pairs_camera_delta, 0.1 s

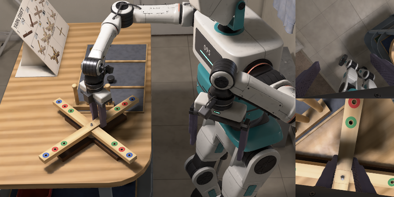R -185 86 1800, 3 76 65, 70 45 -56, 36. L 193 137 1323, 3 76 65, -89 -28 36, 128. Base. Camera 1287, -3 -76 -65

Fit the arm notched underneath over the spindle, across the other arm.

R: position x=+0 y=+3 z=+3 rotation rx=-0.1 ry=-0.1 rz=+0.1 grip=-36 | L: position x=+0 y=+0 z=+0 | base forward=+0 left=+0 turn_left=+0.0
